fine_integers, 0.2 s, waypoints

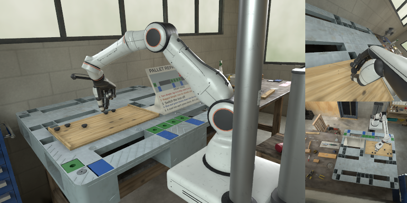R 803 76 1051, 1 0 -100, 70 -72 1, 21, tips 21 46 176, 34 89 178, 9 88 178, -14 58 86, -30 57 78. Base. Camera -250 589 1396, 73 -62 -28, -66 -75 -6
80297,7617,105078,29092,11774,157,2125,2137,4606,17646,3358,8946,17815,891,8775,17763,-1401,5752,8598,-3020,5739,7753,0,0,0

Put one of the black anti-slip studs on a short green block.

75662,4442,105092,29362,11290,83,662,2211,5740,17341,3239,8298,17661,877,8264,17581,-1409,5813,8301,-3004,5804,7529,-4,25,1
